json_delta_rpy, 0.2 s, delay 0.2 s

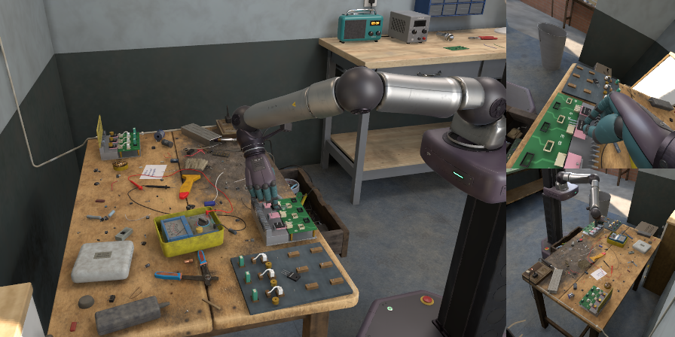R 551 -113 81, -23 2 -97, 15 99 -1, 0, tips 15 39 125, 18 55 126, 6 45 63, -10 43 56, -22 42 51. Base. Camera 860 867 714, -22 -86 -46, -97 25 -1

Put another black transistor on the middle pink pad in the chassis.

{"arm": {"thumb": {"thumb_x": -0.2, "thumb_y": -1.1, "thumb_z": 0.0}, "index": {"index_x": -0.5, "index_y": 1.0, "index_z": -0.1}, "middle": {"middle_x": 0.0, "middle_y": -1.2, "middle_z": 2.2}, "ring": {"ring_x": 0.1, "ring_y": -1.2, "ring_z": 2.3}, "little": {"little_x": -0.4, "little_y": -1.0, "little_z": 2.0}}}
